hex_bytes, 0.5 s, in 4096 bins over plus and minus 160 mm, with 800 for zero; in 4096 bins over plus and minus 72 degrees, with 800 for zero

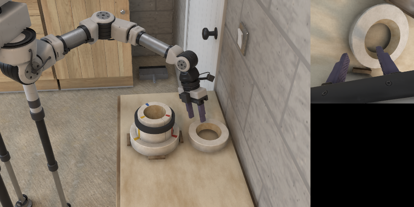R 156 893 1041, 21 94 -26, 58 -33 -75, 55. Base. Camera 971, 0 62 78, 100 0 0

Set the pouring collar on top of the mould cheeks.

8067999718018027F3DC4800800800
